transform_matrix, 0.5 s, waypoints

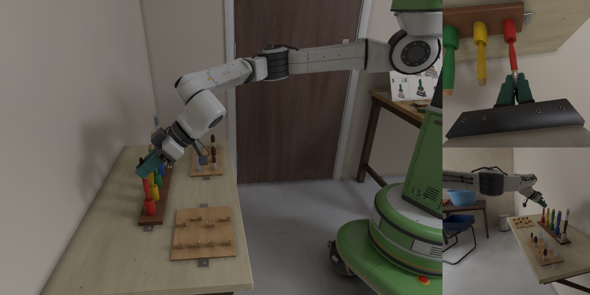R 1067 -160 154, 74 -23 -63, 29 96 -1, 13. Camera 1158 489 526, -39 -80 -46, -89 46 -4
matrix: -0.602 0.290 0.744 1.067 0.177 0.957 -0.230 -0.160 -0.779 -0.007 -0.627 0.154; gripper: 0.013

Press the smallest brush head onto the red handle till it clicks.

matrix: -0.605 0.291 0.742 1.066 0.177 0.957 -0.230 -0.160 -0.776 -0.008 -0.630 0.145; gripper: 0.000
